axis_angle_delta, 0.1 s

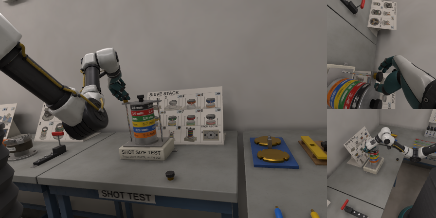R 570 -392 276, 31 -47 -83, 83 56 0, 40, tips 15 19 124, 24 74 125, 6 74 125, -10 40 65, -22 40 59. Base. Camera -421 -513 367, 98 -5 -17, -7 -99 -11

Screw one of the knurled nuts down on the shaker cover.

position: -0.1 -0.1 0.0; rotation: 0.03 0.01 1.00 20.0; thumb: 0.0 0.0 0.0; index: 0.0 0.0 0.0; middle: 0.0 0.1 0.0; ring: 0.0 0.0 0.1; little: 0.0 0.0 0.0
base: 0.0 0.0 0.0
